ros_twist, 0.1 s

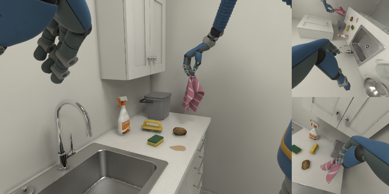R 644 -599 403, 0 0 -100, 100 -9 0, 0, tips 31 76 195, 37 100 198, 7 80 199, -22 88 194. L 645 579 519, 69 12 -71, -17 98 0, 154, tips 26 18 196, 36 -165 199, 7 -168 200, -22 -169 194. Camera 336 738 550, 44 -87 -23, -89 -45 -2

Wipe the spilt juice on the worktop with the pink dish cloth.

right_twist: {linear: {x: -0.011, y: 0.244, z: -0.018}, angular: {x: 0.01, y: -0.02, z: 0.20}}
right_gripper: {position: 0.000}
right_thumb: {thumb_x: 0.000, thumb_y: 0.000, thumb_z: 0.000}
right_index: {index_x: 0.000, index_y: 0.000, index_z: 0.000}
right_middle: {middle_x: 0.000, middle_y: 0.000, middle_z: 0.000}
right_ring: {ring_x: 0.000, ring_y: 0.000, ring_z: 0.000}
left_twist: {linear: {x: 0.001, y: 0.005, z: -0.002}, angular: {x: 0.00, y: 0.00, z: 0.00}}
left_gripper: {position: 0.154}
left_thumb: {thumb_x: 0.000, thumb_y: 0.000, thumb_z: 0.000}
left_index: {index_x: 0.000, index_y: 0.000, index_z: 0.000}
left_middle: {middle_x: 0.000, middle_y: 0.000, middle_z: 0.000}
left_ring: {ring_x: 0.000, ring_y: 0.000, ring_z: 0.000}
